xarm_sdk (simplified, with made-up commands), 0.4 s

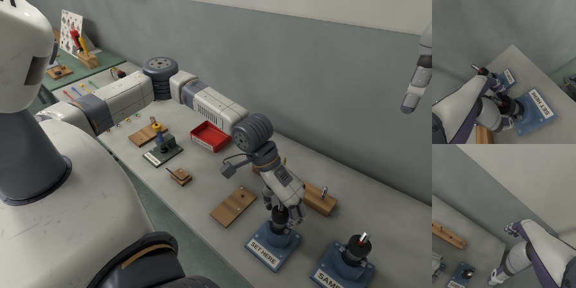R 488 -284 484, 0 0 -100, 100 0 0, 96, tips 15 -12 123, 21 106 124, 4 106 125, -13 107 122, -28 104 102. L 398 -149 128, 0 0 -100, 2 100 0, 48, tips 15 -15 124, 24 -78 125, 7 -78 125, -10 -40 65, -21 -39 59. Camera 78 -309 674, 49 57 -66, 70 -71 -8
right.set_servo_cartesian([487.8, -284.3, 484.0, -180.0, -0.1, 89.9])
right.set_gripper_position(850)
right.move_thumb(14.9, -12.0, 123.1)
right.move_index(21.1, 105.6, 124.2)
right.move_middle(3.9, 106.3, 125.3)
right.move_ring(-12.6, 106.7, 121.6)
right.move_little(-28.1, 104.4, 102.2)
left.set_servo_cartesian([398.3, -149.4, 127.7, 179.9, 0.1, 179.1])
left.set_gripper_position(424)
left.move_thumb(14.8, -15.3, 124.5)
left.move_index(23.7, -78.4, 125.4)
left.move_middle(6.6, -78.0, 125.1)
left.move_ring(-9.6, -40.1, 65.3)
left.move_little(-20.9, -39.0, 59.4)

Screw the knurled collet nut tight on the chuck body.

right.set_servo_cartesian([488.3, -284.0, 485.0, -180.0, 0.0, 89.9])
left.set_servo_cartesian([398.2, -150.3, 128.3, 179.7, 0.0, 223.2])
left.set_gripper_position(425)
left.move_thumb(14.6, -15.1, 124.5)
left.move_index(23.7, -78.6, 125.4)
left.move_middle(6.5, -77.6, 125.0)
left.move_ring(-9.7, -40.2, 65.6)
left.move_little(-21.0, -39.2, 59.2)
